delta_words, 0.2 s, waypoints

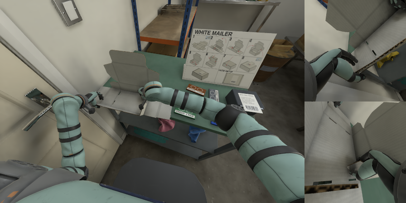R -63 487 384, 4 99 16, -60 -10 80, 0, tips 11 33 102, 17 42 104, 3 44 104. L -316 468 343, 1 99 17, -10 17 -98, 39, tips 13 -14 105, 18 -65 106, 3 -65 105. Base. Camera 501, -2 81 59, 100 3 0

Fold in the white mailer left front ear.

R right 1 down 11 away 2 tipaway 0t504514495i500490496m500496499 L right 11 up 10 away 22 tipaway 1 open 1t500500500i500499500m500500500 B500500500
